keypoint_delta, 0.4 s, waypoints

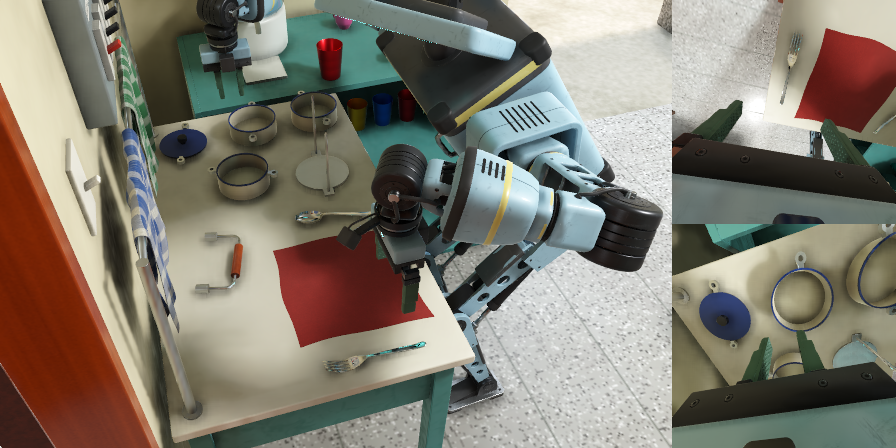R -279 869 1380, 0 100 -1, 97 0 24, 35. L 69 801 712, 0 100 0, -28 0 96, 110. Base. Camera 1145, -2 69 72, 100 3 0

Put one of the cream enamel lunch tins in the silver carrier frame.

R474565529498500506501501492 L500500500
